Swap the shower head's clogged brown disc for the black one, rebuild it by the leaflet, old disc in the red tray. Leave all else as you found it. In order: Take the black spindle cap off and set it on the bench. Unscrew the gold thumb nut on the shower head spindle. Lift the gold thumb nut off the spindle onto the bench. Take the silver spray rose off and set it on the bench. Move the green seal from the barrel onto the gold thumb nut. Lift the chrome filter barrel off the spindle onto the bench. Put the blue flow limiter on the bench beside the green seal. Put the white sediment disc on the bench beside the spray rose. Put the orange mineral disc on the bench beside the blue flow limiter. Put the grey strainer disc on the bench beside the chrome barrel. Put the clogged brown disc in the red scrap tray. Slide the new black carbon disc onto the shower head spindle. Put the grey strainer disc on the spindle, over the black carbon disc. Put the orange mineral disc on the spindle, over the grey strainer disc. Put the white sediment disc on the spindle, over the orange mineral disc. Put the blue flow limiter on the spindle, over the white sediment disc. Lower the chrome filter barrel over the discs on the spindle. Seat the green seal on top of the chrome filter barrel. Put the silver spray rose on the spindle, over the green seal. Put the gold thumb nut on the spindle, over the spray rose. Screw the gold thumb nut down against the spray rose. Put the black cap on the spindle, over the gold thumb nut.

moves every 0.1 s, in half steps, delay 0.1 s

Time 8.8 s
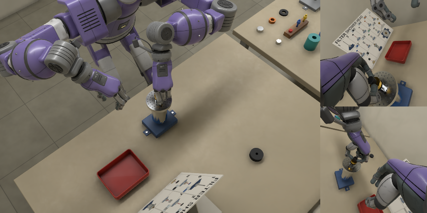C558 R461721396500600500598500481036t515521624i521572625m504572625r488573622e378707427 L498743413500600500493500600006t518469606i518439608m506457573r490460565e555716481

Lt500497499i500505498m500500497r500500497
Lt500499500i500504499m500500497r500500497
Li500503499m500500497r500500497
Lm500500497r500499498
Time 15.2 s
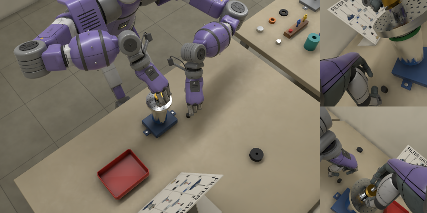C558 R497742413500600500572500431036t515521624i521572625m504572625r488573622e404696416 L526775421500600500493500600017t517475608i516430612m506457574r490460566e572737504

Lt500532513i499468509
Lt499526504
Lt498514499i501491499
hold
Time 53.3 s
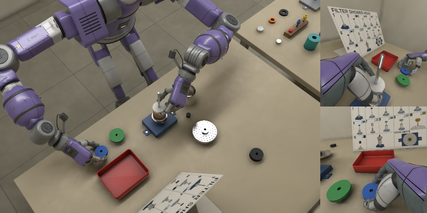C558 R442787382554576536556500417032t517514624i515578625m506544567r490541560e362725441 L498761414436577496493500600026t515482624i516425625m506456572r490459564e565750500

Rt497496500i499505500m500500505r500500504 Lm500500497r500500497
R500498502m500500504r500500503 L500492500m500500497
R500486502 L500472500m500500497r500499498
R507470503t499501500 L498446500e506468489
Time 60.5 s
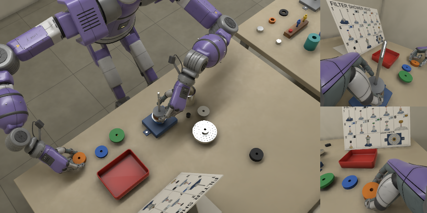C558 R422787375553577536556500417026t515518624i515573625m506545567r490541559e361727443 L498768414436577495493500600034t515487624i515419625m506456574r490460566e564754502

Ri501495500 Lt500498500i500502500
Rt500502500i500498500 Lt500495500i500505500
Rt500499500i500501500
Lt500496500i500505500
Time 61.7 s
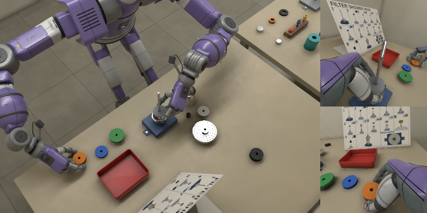C558 R422787375553577536556500417034t514513624i515580625m506544572r490540564e361728443 L498768414436577495493500600026t515482624i515425625m506456570r490459562e564754502

R502474502 L500456500m500500497r500499497
R517462506500496500500r500500501 L500434500
R536456513500492500500 L500420500
R555464518500488500500 L502412500e507448479
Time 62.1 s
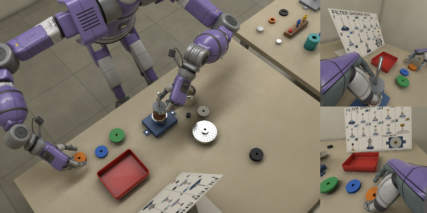C558 R426779376552577537558500419034t514513624i515581625m506544574r490540566e360728444 L498755414436577495493500600026t515482625i515425625m506456567r490459559e565748499

R568476522500484500500 L500412500e505446477
R572480523500484500500 L500414500e501448478
R575482525500484500500 L502412500e499446478
R575482525500484498500 L520424513
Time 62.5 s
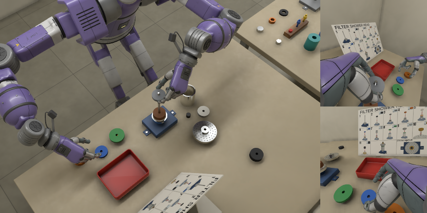C558 R441775382547577543567500426034t514513624i515581625m506544574r490540566e363724439 L498735413436577495493500600026t515482625i515425625m506456567r490459559e566736494

R574482523502484498500 L541448528
R577480525500484500500 L561480541
R575482525500484500500 L572518548
R575482525500484500500 L574550548
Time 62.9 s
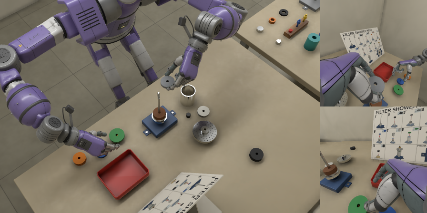C558 R457771387542577549576500435034t514513624i515581625m506544574r490540566e370718432 L510731422436577495492500600026t515482625i515425625m506456567r490459559e572736503

R574482523500484500500e539478464 L567570544
R575482525500484498500 L563578541
R573482525500484498500 L561578541
R575480525500484500500 L563578541
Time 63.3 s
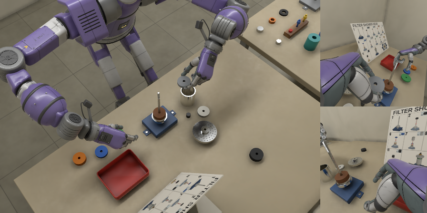C558 R473767393535577554583500445034t514513624i515581625m506544574r490540566e379713424 L524747431436577495493500600026t515482625i515425625m506456567r490459559e577745521

R574480523500484500500 L563578541
R573486529500484500500 L561580541e506518578
R566494537500486500500e541498478 L559578540
R556508546 L556582538
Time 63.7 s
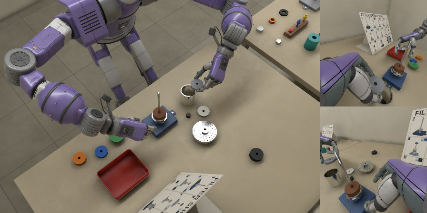C558 R488764400528577557589501455034t514513624i515581625m506544574r490540566e391709418 L537764440436577495493500600026t515482625i515425625m506456567r490459559e578750538

R543520554500498498500 L552584535
R532522550 L538586525
R520522537 L520584513
R512520525 L507566505
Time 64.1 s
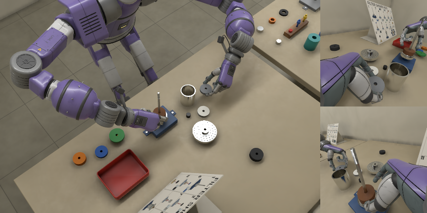C558 R496768410528577558590500456034t514513624i515581625m506544574r490540566e394710417 L546782446436576495493500600026t515482625i515425625m506456567r490459559e576755546

R507520517 L500540500
R503514510 L500520500
hold
hold
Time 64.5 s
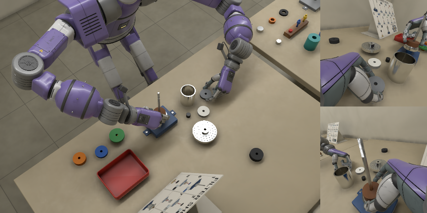C558 R497771413528577558590500456034t514513624i515581625m506544574r490540566e395710416 L546787446436577495493500600026t516482625i515425625m506456567r490459559e575757547

R500500500t501502500i500498500 Lt498495499i501505500m500500499
Rt501505500i500495500 Lt499498500i500502500
Lt500501500i500499500m500500501
Rt500504500i500495500 Lm500500501
Rt500504500i500495500 Lt500502500i500498500
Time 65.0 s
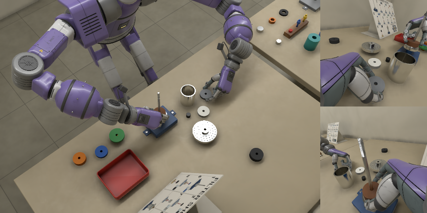C558 R496771413529577558590500456028t515517624i515576625m506544574r490540566e394710416 L546787446436577495493500600027t516483625i515424625m506456567r490459559e575757547

Ri500495500 Lt500503500i500497500
Rt500501500i500498500 Lt499505500i499495500
Rt500505499i500495499m500500498r500500498 Li499495500
Rm500500497r500500497 Lt499504500i499495500
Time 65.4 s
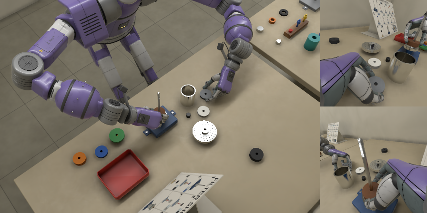C558 R497771413529577558590500456026t515518624i515575626m506544574r490540566e394710416 L546787446436577495493500600031t517486625i515422625m506456567r490459559e575757547

Rt500507499i500493499m500500497 Lt499503500i499496500
R500498500m500500497r500500497 Lt499503500i499496500
R502480500i501494499m500500497r500500497 L500494500
R502454500m500500497 L500486500
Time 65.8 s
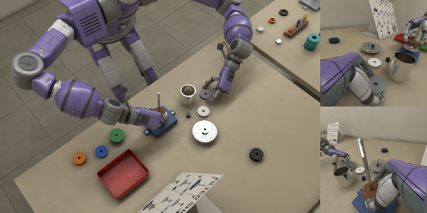C558 R496771413528577558590500456025t515519624i514574625m506544570r490540562e394709417 L546787446436577495493500600036t516489625i514419625m506456567r490459559e575757547

R500430500m500500497r500501498 L503472495t499500500i500501500m500500501r500500501
R498416500 L507464491500498500500t500498500i501502500m500500504r500501504
R500410500 L511470482500492500500t500498500m500500505r500501505
R500410500 L518482473500486500500m500500505r500501505
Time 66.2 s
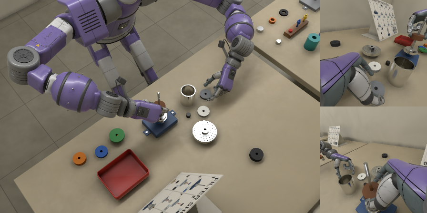C558 R497755413529577557590500456025t515518624i515574625m506544567r490541560e392702419 L547781444436577494491500600036t516489625i514418625m506457570r490459561e576755545

R500408500 L525490464500480500500e503492481
R500410500 L526494460500480500500r500500502
R497416490 L526496460500480500500m500500501
R488422475 L528498459500478500500
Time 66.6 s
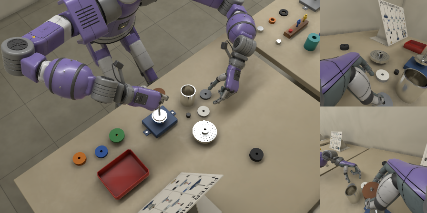C558 R496735412529577557590500456025t515518624i515574625m506544567r490541560e391696422 L552779436437576486478500598035t516488625i515419625m506456574r490460566e576755540

R475452455 L528496459500478500500
R464494437502502500500 L528496459500480500500
R464518437502514500500 L528496457500480500500
R468528448500528500500 L528498457500478500500
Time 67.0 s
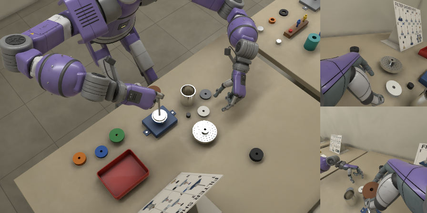C558 R491728402530576557589500454025t515518624i515574625m506544567r490541560e390697422 L559779427440576477463500593035t516488625i515419625m506457574r490460566e575755534

R474530461498536500500 L527498462500478498500
R475536465500538500500 L529496461500480498500
R475540465500538500500 L528496459500480500500
R477542465500540500500 L528496457500478500500
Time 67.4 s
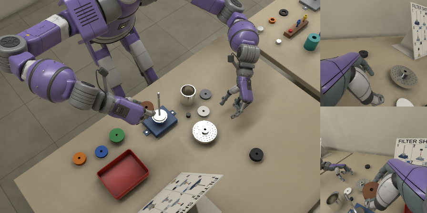C558 R485735393544576548574500433025t515518624i515574625m506544567r490541560e382700426 L565778418444576468449499586035t516488625i515419625m506457574r490460566e574755528

R477540467500540502500 L526498458500478498500
R477540467500538502500 L526496460498480498500e495494468
R477540465498538500500e490484514 L528496459498480498500
R479540467498538500500e500470512 L528496459500478500500
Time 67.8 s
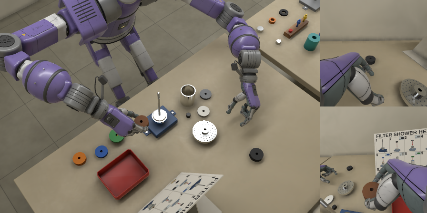C558 R481744384555576534551501414025t515518624i515574625m506544567r490541560e378699429 L571777409450576459437500577035t516488625i515419625m506457574r490460566e573754521

R479538469500538500500e512456510 L524498460500480500500
R479536471500536502500e521450507 L525498462500482498500
R480536473500534502500e512480500 L525496464500480498500
R480538473500534500500e493526493 L525496462500480500500
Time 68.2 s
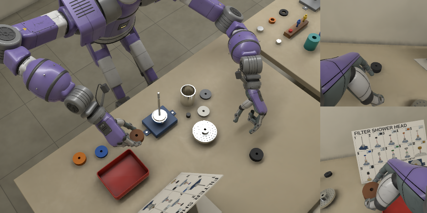C558 R477753377562577517526500404025t515518624i515574625m506544567r490541560e380692430 L577776400457576452426500567035t516488625i515419625m506457574r490460566e570753512

R479540467500536500500e482556489 L524498460500480500500
R479538465500540500500e490558485 L526496458500480498500
R479538465500540500500e498542486 L526498460500480498500
R481536466498538500500e510526484 L525498462500480500500
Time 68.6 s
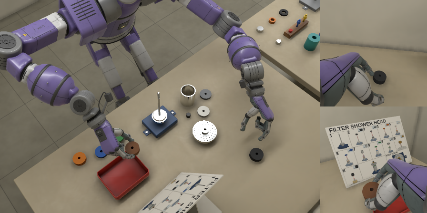C558 R472761370564577500499501400025t515518624i515574625m506544567r490541560e378703427 L583776391464577447417500556035t516488625i515419625m506457574r490460566e567751503

R479540467498540500500e517520481 L523504464500480500500
R481540466498540498500e527512478 L518512471500484498500
R481538468500538500500e531506477 L513520480500490498500
R484536472500534500500e535506477 L506522489500494500500
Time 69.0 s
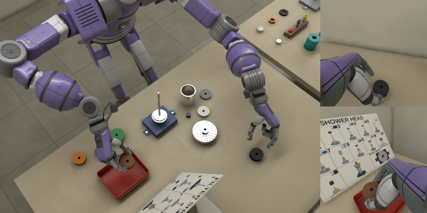C558 R468770362561577481470500404025t515518624i515574625m506544567r490541560e384706423 L588777384471577443411500545035t516488625i515419625m506457574r490460566e562749495

R489526479500526500500 L503516495
R494512489
hold
hold
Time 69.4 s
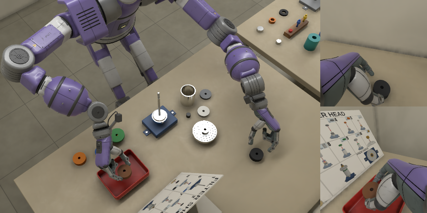C558 R466774357558577472457500410025t515518624i515574625m506544567r490541560e387706421 L588780383472577442410500544035t516488625i515419625m506457574r490460566e561750495

hold
R500518500
R502534498500502500500
R502544498
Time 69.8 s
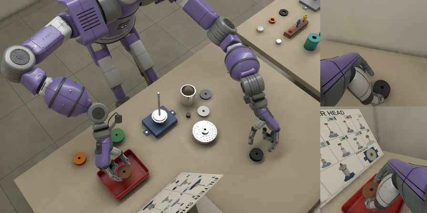C558 R466778357558577472456500410025t515518624i515574625m506544567r490541560e388707420 L588780383472577442410500543035t516488625i515419625m506457574r490460566e561750495

R500542500
R500534502
R500522502
R500512500t501506499r500500499e500514498
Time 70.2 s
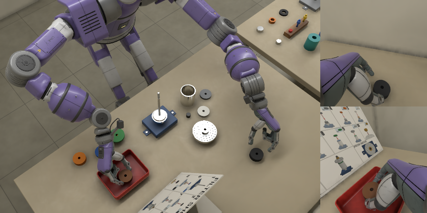C558 R466785357558577472456500410025t515518624i515574625m506544567r490541560e391710418 L589780383472577442410500543035t516488625i515419625m506457574r490460566e561750495

hold
hold
hold
L494508489
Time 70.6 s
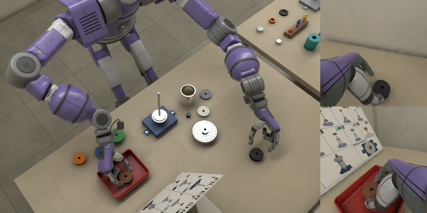C558 R466786357558577472456500410025t515518624i515574625m506544567r490541559e390711418 L589780383472577442410500543035t516488625i515419625m506457574r490460566e561750495

L489514479
L487518478
L489520481
L494522489
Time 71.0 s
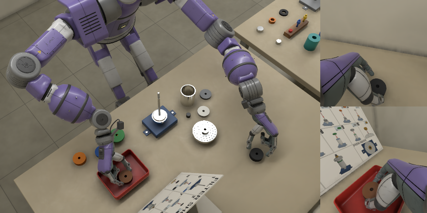C558 R466786357558577472456500410025t515518624i515574625m506544567r490541559e390711418 L586784379472577442410500544035t516488625i515419625m506457574r490460566e557749490

L497520496
L498514500
L500504500
hold
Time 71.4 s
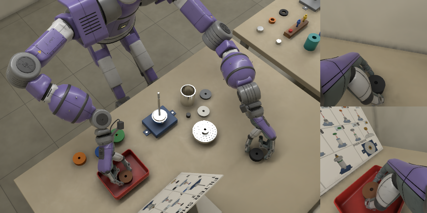C558 R466786357558577472456500410025t515518624i515574625m506544567r490541559e390711418 L586787378472577442410500544035t516488625i515419625m506457574r490460566e556750489

Lt499498499i500503500
Lt499496499i500505500
Lt499496500i500505500
Lt500496500i500505500
Lt500496500i500505500
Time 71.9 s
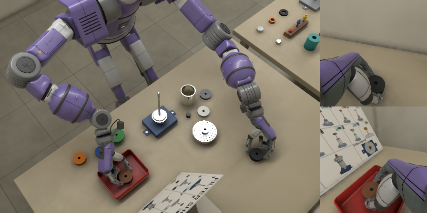C558 R466786357558577472456500410025t515518624i515574625m506544567r490541559e390711418 L586787378472577442410500543029t515484624i515423625m506457574r490460566e556750489

Lt500496500i500505500
Lt500499500i500501500
Lt501495499i501504499m500500499r500500499
Li501505499m500500497r500500497
Lt501494499i501506499
Lt500495500m500500497r500500497
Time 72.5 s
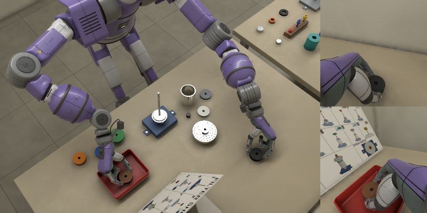C558 R466786357558577472456500410025t515518624i515574625m506544567r490541559e390711418 L586787378472577442410500543025t515482624i515426625m506456572r490460563e556750489

Lm500500497r500500497
Lm500500497
Rt501505500i500495500 L500496500m500500497r500499498
Rt500502500i500498500 L498474500
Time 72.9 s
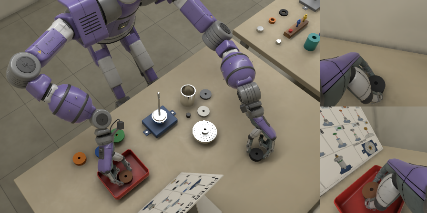C558 R466786357558577472456500410025t515518624i515574625m506544567r490541559e390711418 L586786378472577442410500544025t515482624i515426625m507456568r490459561e556750489

Rt500499500i500501500 L490448503500504500500
Rt500499500 L468434515500514500500
Rt500498500i500502500 L441430525500526500500
Rt500498500i500503500 L426436531500534500500e534496539
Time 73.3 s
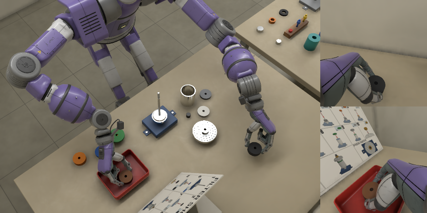C558 R466786357558577472456500410028t515517624i515575625m506544567r490541559e390711418 L579773381467577445415500552025t515482624i515426625m507456567r490459560e561749494

Rt500496500i500504500 L418440533500536500500e529494534
Ri500504500m500500502r500499502 L414442535500536500500e524492527
Rm500500505r500499504 L414444535500536502500
Rm500500506r500499505 L412442535500538502500
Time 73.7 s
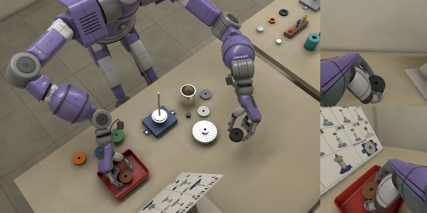C558 R466786357558577472456500410033t515513624i515580625m506543569r490541561e390711418 L560761389454576455431501572025t515482624i515426625m507456567r490459560e566747500

Ri500501500m500500505r500500505 L414442533500538500500
L412440533502538500500
Rm500500502r500500502 L414442533502536502500
L414440533500536502500
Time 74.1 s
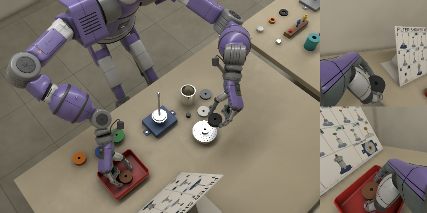C558 R466786357558577472456500410034t515513624i515581625m506543574r490540565e390711418 L541748396444577469452500588025t515482624i515426625m507456567r490459560e568744500

L412440533500538502500
L412440533500538500500e497470482
L412442531500536500500
L412444531500536502500
